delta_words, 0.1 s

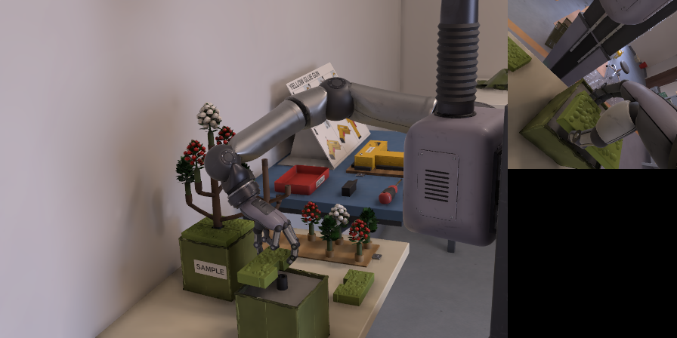R 10 532 1100, 0 100 0, 86 0 -51, 54, tips 13 7 105, 20 74 105, 5 74 105, -8 36 47. Base. Camera 705, -2 31 95, 100 6 0

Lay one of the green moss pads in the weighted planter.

R down 5 away 1 tipaway 0 close 15t501515499i499493500m500492499r500500500 B500500500
